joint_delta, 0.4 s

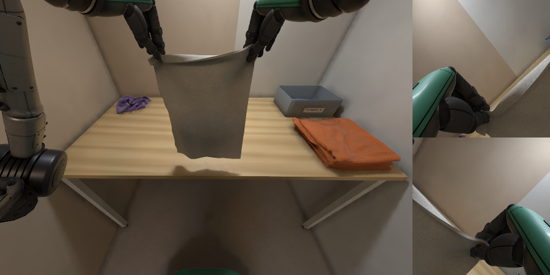R joints 93 50 -48 122 59 -79 45, 510 -102 437, 45 16 -88, 83 30 48, 0, tips 17 41 126, 22 54 127, 2 48 124, -13 47 121, -28 49 109. L joints 73 27 -21 121 43 -99 28, 512 109 442, 45 -16 -88, -82 30 -48, 0, tips 11 -39 125, 18 -52 126, 2 -51 128, -13 -47 122, -28 -49 109. Torso joints 245. Base. Head 0 34. Camera 143 0 504, 75 0 -66, 0 -100 0

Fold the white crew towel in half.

R510508511544547441529500t505547472i497471485m503490494 L521535485543564447558500t507471487i501518493m503511494r500499500l500499500 B500500500
